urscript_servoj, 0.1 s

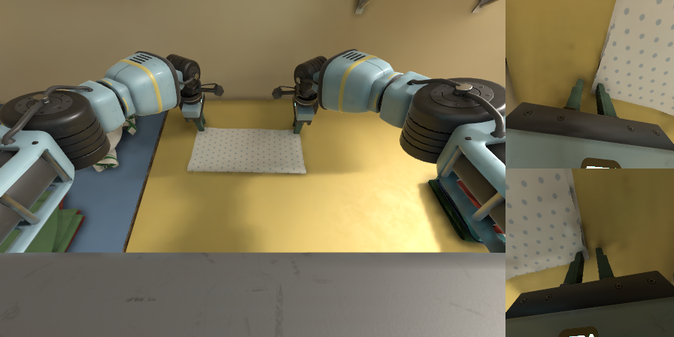R joints 112 11 -108 43 -82 69 -57, 676 -157 18, 6 -1 -100, 100 -1 7, 24. L joints 109 12 -99 37 -89 72 -64, 690 184 18, 7 -1 -100, -100 1 -7, 24. Torso joints 388. Base. Head 0 58. Camera 190 0 516, 53 0 -85, 0 -100 0
servoj([1.9594, 0.1853, -1.8934, 0.7541, -1.4350, 1.2122, -0.9862]) # right
rq_move(200) # right
servoj([1.8971, 0.2041, -1.7258, 0.6538, -1.5494, 1.2586, -1.1154]) # left
rq_move(198) # left
set_torso([0.388])
set_base([0.000, 0.000, 0.0000])
set_head([-0.0003, 1.0119])

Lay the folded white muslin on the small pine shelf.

servoj([1.9645, 0.1853, -1.8946, 0.7539, -1.4548, 1.1775, -0.9781]) # right
servoj([1.9017, 0.2021, -1.7269, 0.6496, -1.5669, 1.2232, -1.1114]) # left
set_base([0.000, 0.000, -0.0001])
